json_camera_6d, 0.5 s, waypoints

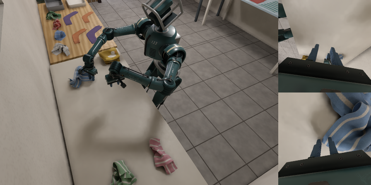R -399 -116 1398, -8 65 75, -86 -43 28, 24. L -161 -57 1091, -16 36 92, -90 33 -29, 38. Base. Camera 1879, 1 -64 -77
{"right": {"position": [-0.399, -0.116, 1.398], "rotation": [-0.511, 0.623, -0.592, -0.856, -0.433, 0.284], "gripper": 0.024}, "left": {"position": [-0.161, -0.057, 1.091], "rotation": [0.408, 0.872, -0.271, -0.899, 0.330, -0.289], "gripper": 0.038}, "base": [0.000, 0.000, 0.000]}

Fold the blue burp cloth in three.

{"right": {"position": [-0.407, -0.117, 1.404], "rotation": [-0.512, 0.624, -0.591, -0.856, -0.433, 0.283], "gripper": 0.012}, "left": {"position": [-0.162, -0.057, 1.091], "rotation": [0.408, 0.872, -0.271, -0.899, 0.331, -0.289], "gripper": 0.038}, "base": [0.000, 0.000, 0.000]}
